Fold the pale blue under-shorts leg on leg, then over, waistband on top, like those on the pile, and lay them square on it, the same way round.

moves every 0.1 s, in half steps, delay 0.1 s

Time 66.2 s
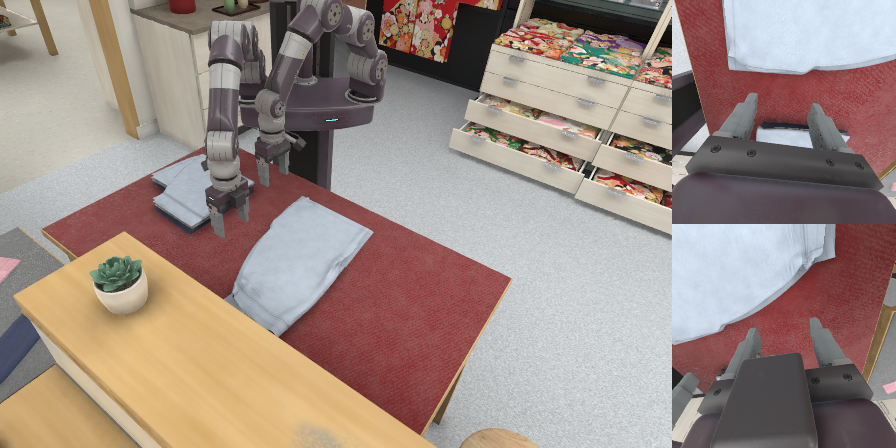C540 R439688463500600500439500421070e439593522 L462688519500600500439500421070e493581557

R501488503 L502490501
hold
hold
hold
B500501497
B500505490
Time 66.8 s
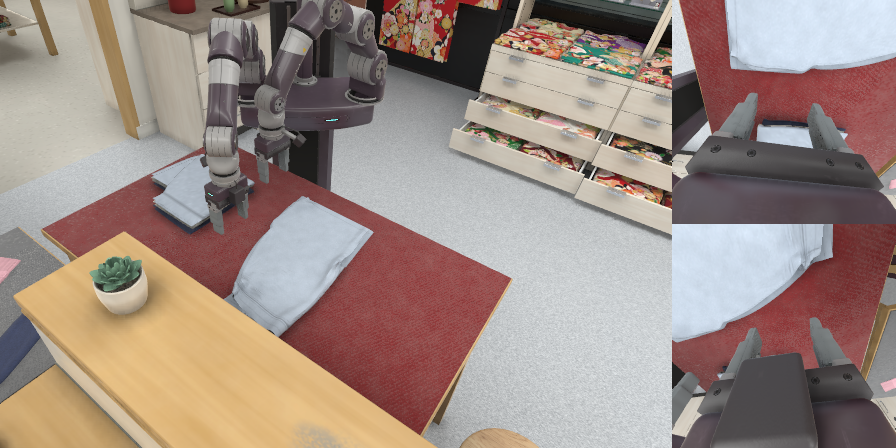C540 R439686463500600500439500421070e439591522 L462686519500600500439500421070e494580558

B500510479
B499515467
B499520456
B500525446
B500528438
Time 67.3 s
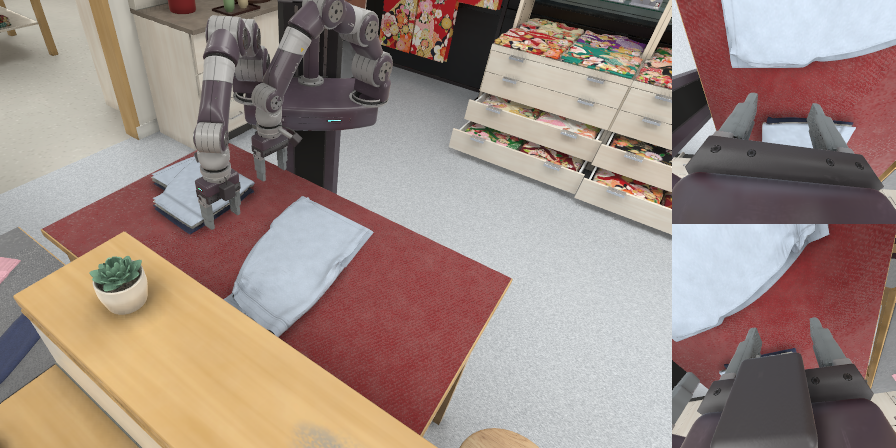C540 R432686468500600500432500427070e437591527 L460686522500600500432500427070e495580558

B500531431
L502498501 B500534426
B500536422
B500536420
B501536419
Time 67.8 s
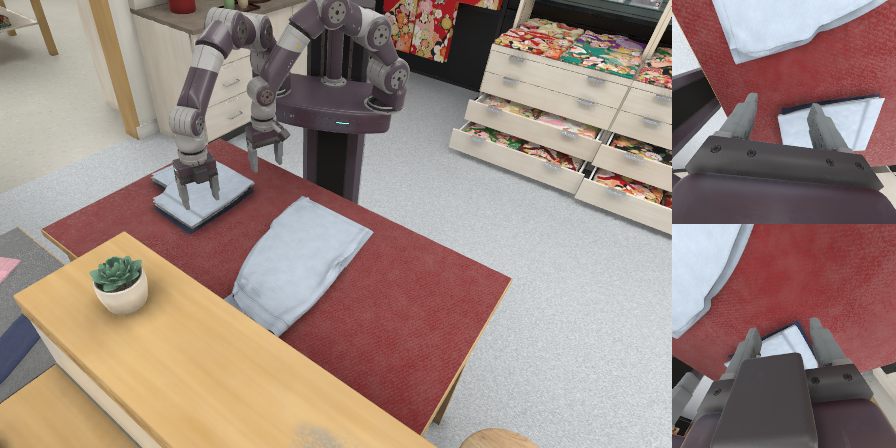C540 R414686487500600500416500446070e434591542 L455686531500600500416500446070e498580557

B501536421
B500535424
B500532428
B500529435
B500526444
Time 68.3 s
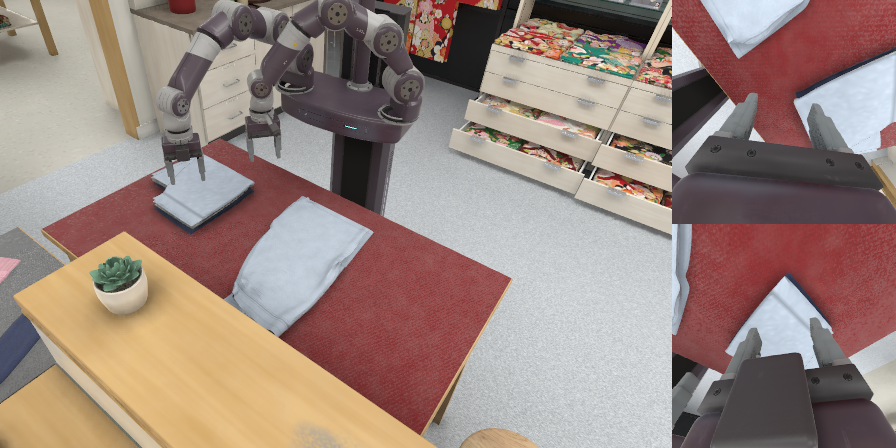C540 R401686512500600500404500472070e435592559 L452686543500600500404500473070e500580555

B500522453
B500517463
B499512473
B499506485
hold
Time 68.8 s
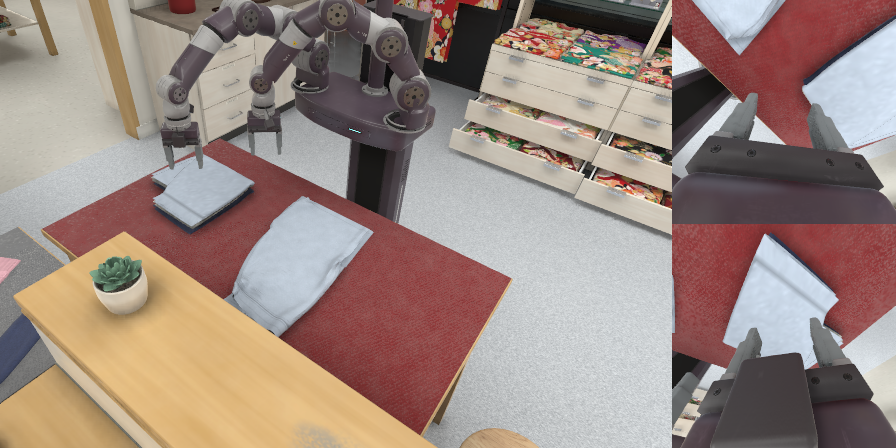C540 R397686527500600500401500488070e439592569 L452686549500600500401500488070e502580554

hold
hold
hold
hold
hold
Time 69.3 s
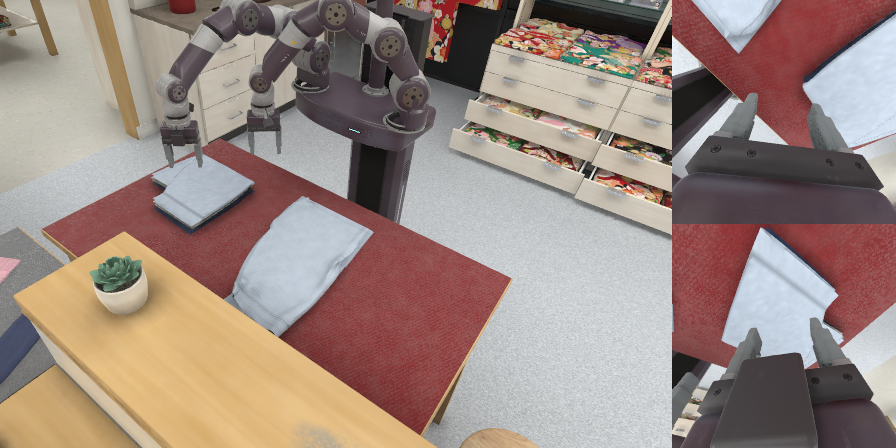C540 R396686528500600500401500489070e439591569 L452686550500600500401500489070e502580554

hold
hold
R507498497500498500500 L506498495500498500500
R512498496 L510498490
R516498494500496500500 L513498485500496500500
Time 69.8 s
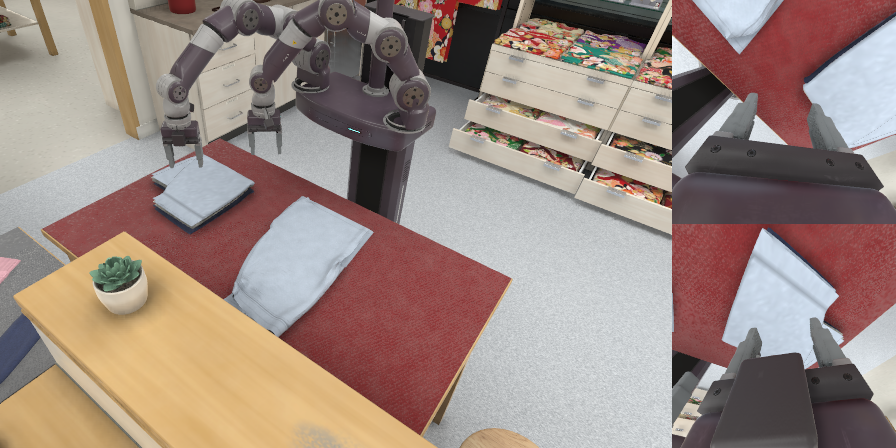C540 R397686528500600500401500488070e439591569 L453686549500600500401500489070e502580554

R516498494500494500500 L515498481500494500500
R520498492500494500500 L517500478500494500500
R523498491500494500500 L518500474500494500500
R527498489500492500500 L521500469500492500500
R529498486500490500500 L526498465500490500500
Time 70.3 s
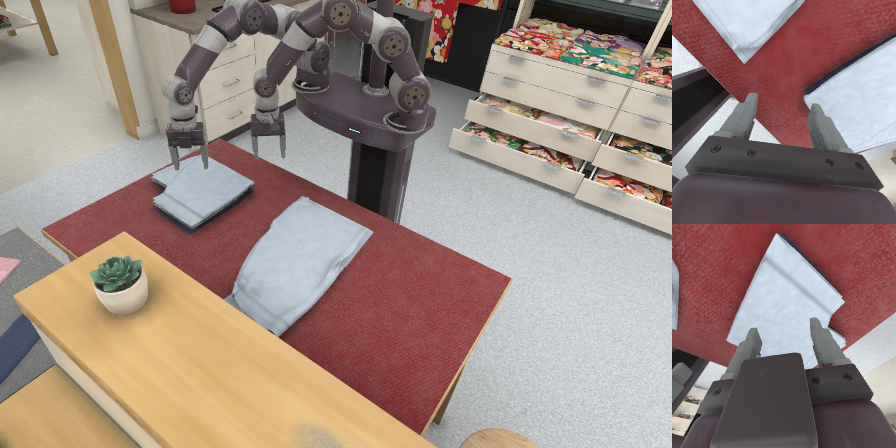C540 R401686526500600500401500483070e441591568 L456686543500600500401500484070e504579551

R534500482500490500500 L530500460499488502500
R540500481500488500500 L532500454499488502500
R542500481500486500500 L533500448500486500500
R546502478500484500500 L538502444498486499500
R550504476500484500500 L540504438498484499500
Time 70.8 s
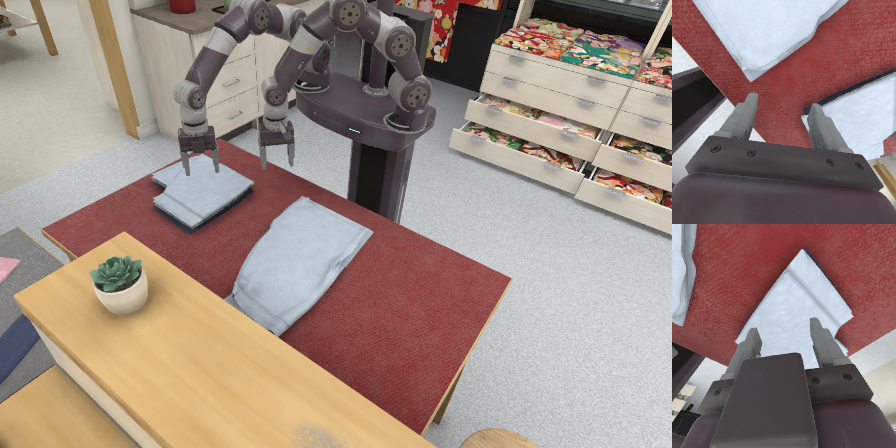C540 R410687520500600500404500472070e446590565 L464686531500600501404500472070e508577545

R553504476500482500500 L544504433500482500500
R555504472500482500500 L547504428500480500500
R559504470500480500500 L549506425498480499500
R562506470500480500500 L551508421498480499500
R562508470498478499500 L553510420498480499500
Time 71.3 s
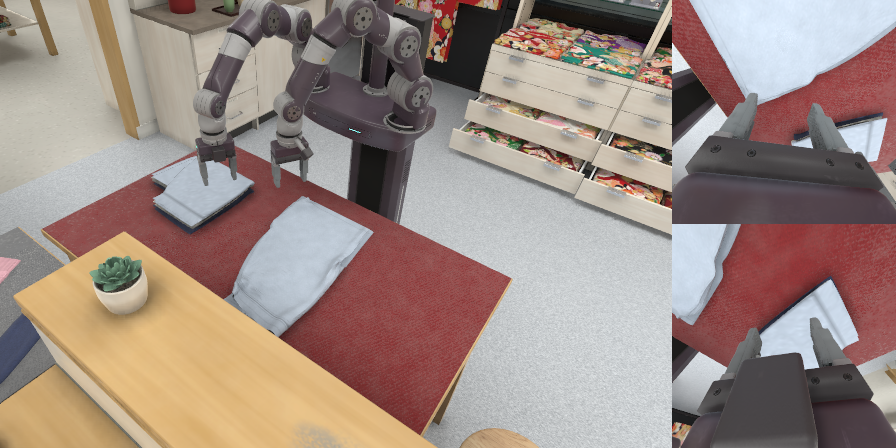C540 R424688513500600501410500456070e453590561 L475688512500600500410500456070e513577534

R564510471498478499500 L554510418498478499500
R565510469500478500500 L554510418498478499500
R565512469500480500500 L554512418498478499500
R562512470498480499500 L551512419497478501500
R559514470498478499500 L549514422497480501500
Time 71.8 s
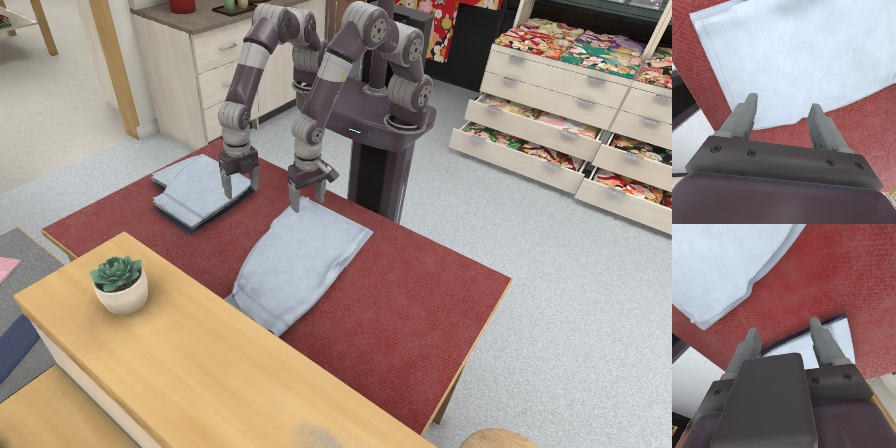C540 R441692504500600500420500440070e461592555 L489691490500600501420500440070e519579521

R558514472500480500500 L546514425498480499500
R554516474500482500500 L544516428498480499500
R550516476498482499500 L542518432498482499500
R548518479498484499500 L539518439498484499500
R544518482500486500500 L536518444498486499500
